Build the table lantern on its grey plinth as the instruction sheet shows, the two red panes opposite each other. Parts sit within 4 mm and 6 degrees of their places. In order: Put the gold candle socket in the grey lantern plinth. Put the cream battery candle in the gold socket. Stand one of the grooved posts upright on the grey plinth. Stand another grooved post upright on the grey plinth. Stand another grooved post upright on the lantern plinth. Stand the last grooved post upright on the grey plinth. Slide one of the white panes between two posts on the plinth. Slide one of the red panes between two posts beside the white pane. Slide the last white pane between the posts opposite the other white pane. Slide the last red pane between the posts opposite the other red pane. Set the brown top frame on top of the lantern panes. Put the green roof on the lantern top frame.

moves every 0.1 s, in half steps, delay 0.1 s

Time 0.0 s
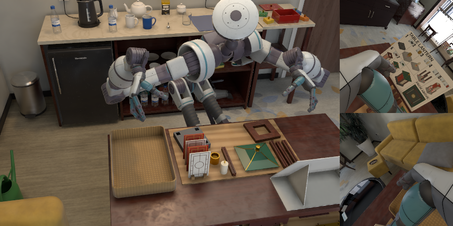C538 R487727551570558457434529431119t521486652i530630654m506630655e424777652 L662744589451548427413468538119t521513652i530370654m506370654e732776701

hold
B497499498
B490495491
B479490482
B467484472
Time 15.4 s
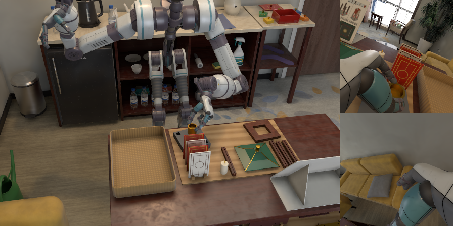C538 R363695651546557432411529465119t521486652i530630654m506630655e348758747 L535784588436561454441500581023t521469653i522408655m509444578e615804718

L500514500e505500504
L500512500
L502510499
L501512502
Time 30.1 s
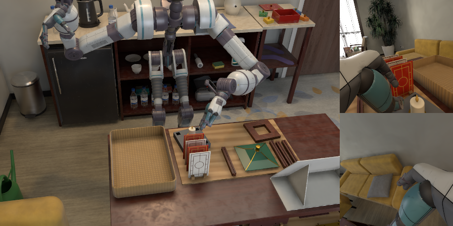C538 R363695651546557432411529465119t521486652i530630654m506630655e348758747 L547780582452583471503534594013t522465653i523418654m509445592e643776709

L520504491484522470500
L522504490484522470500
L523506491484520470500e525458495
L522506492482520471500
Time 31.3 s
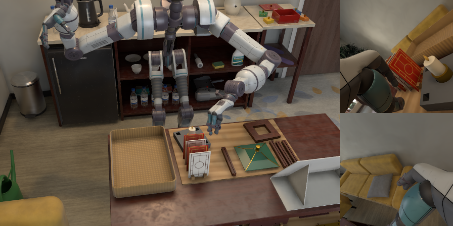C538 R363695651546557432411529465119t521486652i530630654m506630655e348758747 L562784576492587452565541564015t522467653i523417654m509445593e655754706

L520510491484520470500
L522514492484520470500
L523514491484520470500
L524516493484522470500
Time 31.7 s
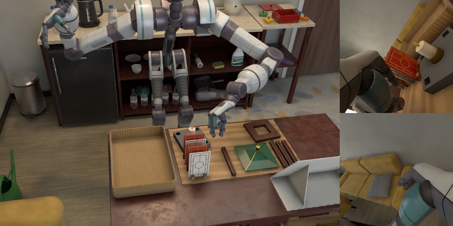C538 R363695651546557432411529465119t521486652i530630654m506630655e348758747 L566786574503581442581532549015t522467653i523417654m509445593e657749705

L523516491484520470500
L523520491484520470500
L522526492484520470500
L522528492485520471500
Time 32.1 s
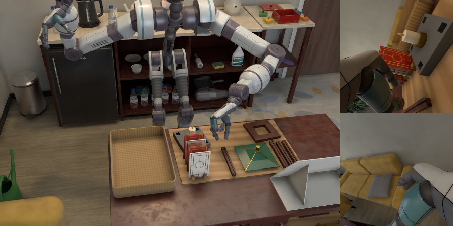C538 R363695651546557432411529465119t521486652i530630654m506630655e348758747 L572789572510573432592519534015t522467653i523417654m509445593e658744705

L518532495486518473500
L512530496489514476500
L506526501490512482500
L501516502
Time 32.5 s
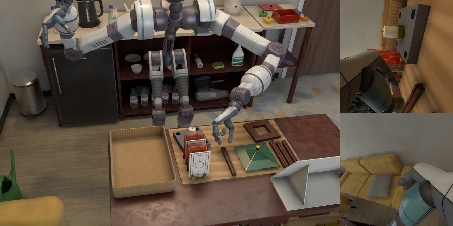C538 R363695651546557432411529465119t521486652i530630654m506630655e348758747 L575794570514563423598504520015t522467653i523417654m509445593e659741705

hold
hold
hold
L500514500
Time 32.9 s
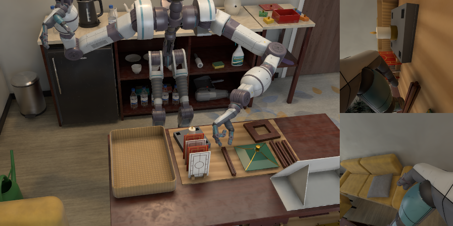C538 R363695651546557432411529465119t521486652i530630654m506630655e348758747 L576796570514561422598500517015t522467653i523417654m509445593e659741705

L502530499
L503542501
L503540501e494512499
L501536502502498499500t500501500
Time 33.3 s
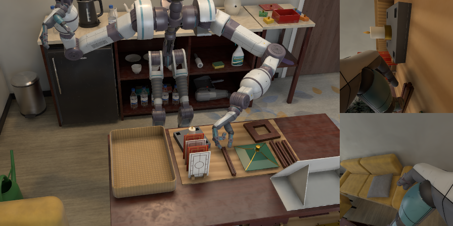C538 R363695651546557432411529465119t521486652i530630654m506630655e348758747 L576802570514561422598500517015t522467653i523417654m509445593e659743705

L500528500t500497500i500502500m500500498
L498516501t500500501i499500500m500501500
Lt500498500i500503500
L500500500t500498500m500500499
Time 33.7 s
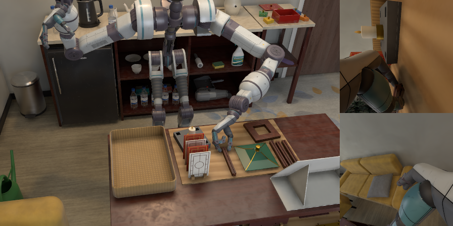C538 R363695651546557432411529465119t521486652i530630654m506630655e348758747 L576807570514561422598500518014t522466653i523418654m509446593e658746705

Lt500499500i500499500m500499500
Lt500496500i500502500
Li500503500m500500501
Lt499496500
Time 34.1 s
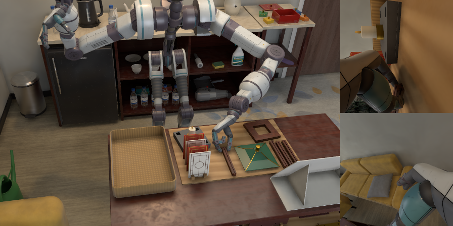C538 R363695651546557432411529465119t521486652i530630654m506630655e348758747 L576807570514561422598500518010t522463653i523419655m509445593e658746705

Lt499496500i500504500
Lt500496500
Lt500499500i500501500
Lt501497499i501503499m500500498
L500496500t501496499i501504499m500501496
L500480500t501495499i501505499
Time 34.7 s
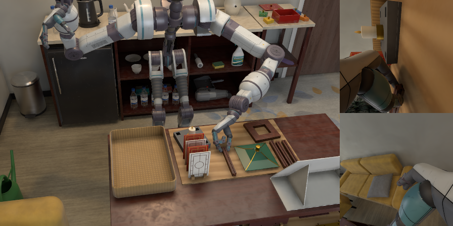C538 R363695651546557432411529465119t521486652i530630654m506630655e348758747 L576807570514561422598500518006t521460653i523422655m509446592e658746705

L500458500t500495499m500500496
L499434498m500500496
L500420500m500500496
L500412500496500501500m500500497
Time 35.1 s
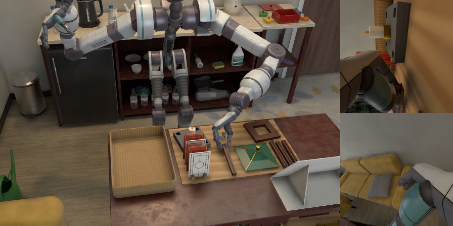C538 R363695651546557432411529465119t521486652i530630654m506630655e348758747 L576800570514561422598500518005t522459653i524423655m509446587e659743705

L501412502490500500500
L501412502486500497500
L501410502486500497500m500499499
L500414500488500496500e512472506
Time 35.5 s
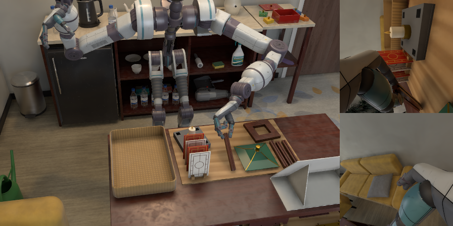C538 R363695651546557432411529465119t521486652i530630654m506630655e348758747 L576782570515557419598500518005t521459653i524423655m509446584e661737706

L498422501489500498500
L498434501490500500500
L501452502493500500500
L502472499
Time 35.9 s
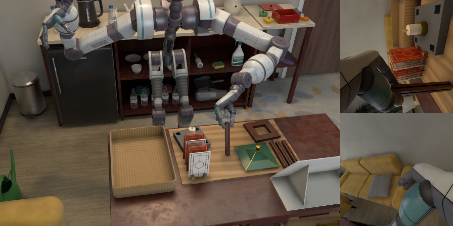C538 R363695651546557432411529465119t521486652i530630654m506630655e348758747 L576766570516550415598500518005t521459653i524423655m509445583e663733708

hold
L500500500
hold
hold
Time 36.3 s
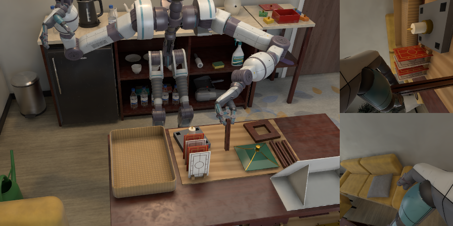C538 R363695651546557432411529465119t521486652i530630654m506630655e348758747 L576762570515548414598501518005t521459653i524423655m509445583e664732708

L488492504500498500500t501492498i501508498m500500499
L474484508500496500500t501488497i501511497m500500498
L456474513501492502500m500500497
L446470517502488503500i501511497m500499497
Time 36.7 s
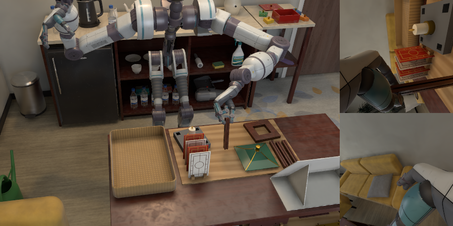C538 R363695651546557432411529465119t521486652i530630654m506630655e348758747 L574761571516548414598501519005t522459653i524423655m509445582e663733707

L437466522505486507500
L435466523505484507500
L437470522503486505500
L445482519502488503500
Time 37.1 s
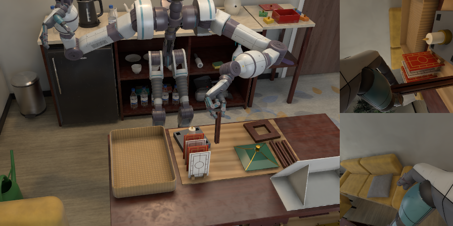C538 R363695651546557432411529465119t521486652i530630654m506630655e348758747 L563754575522551417596503528005t521459653i524423655m509444580e658738701

L457492515502492503500e476510473
L468502510501494502500e482510481
L482510505500496500500e488510489
L492516503
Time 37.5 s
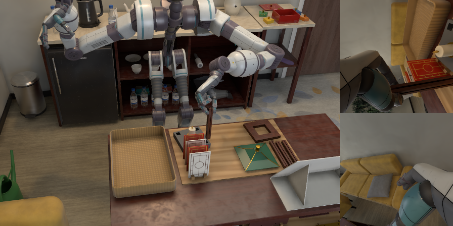C538 R363695651546557432411529465119t521486652i530630654m506630655e348758747 L554752578527553420594505534005t521459653i524423655m509444580e653740696

L498516501
L500512500
L500510500
L500510500
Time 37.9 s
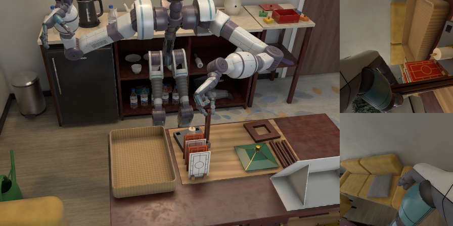C538 R363695651546557432411529465119t521486652i530630654m506630655e348758747 L552755579527553420594505535005t521459653i524423655m509444580e652743695

L500508500
hold
hold
hold
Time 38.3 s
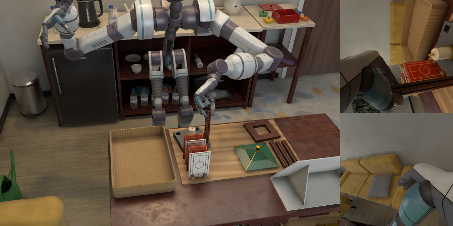C538 R363695651546557432411529465119t521486652i530630654m506630655e348758747 L552757579527553420594505535005t521459653i524423655m509444580e652743696

L503502501502500503500
L504506502506500505500
L504512502
L501514502
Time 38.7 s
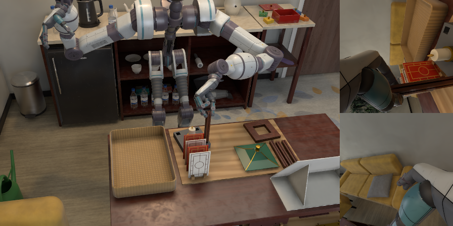C538 R363695651546557432411529465119t521486652i530630654m506630655e348758747 L553758579526556421593506535005t521459653i524423655m509444580e653743696

L500516500
L499516498
L500516500
L498518501
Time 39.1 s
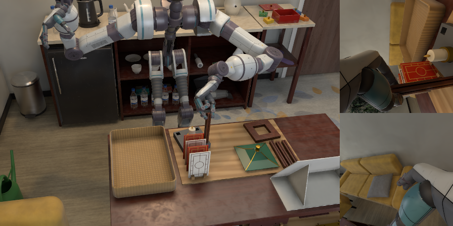C538 R363695651546557432411529465119t521486652i530630654m506630655e348758747 L553761579526556421593506535005t521459653i524423655m509444580e652745697

L500518500t502488497m500500499
L500518500
L500516500
L500516500
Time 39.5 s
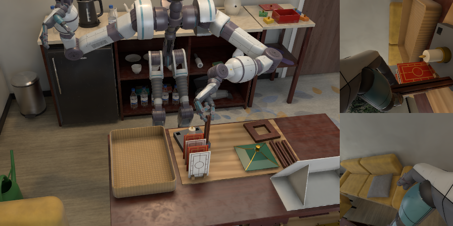C538 R363695651546557432411529465119t521486652i530630654m506630655e348758747 L553764579526556421593506535005t521458653i523423655m509444579e652747697

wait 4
L500502500t501494498i501506498
L500500500t501500500i500501500
Lt500501500i500499500
L500498500
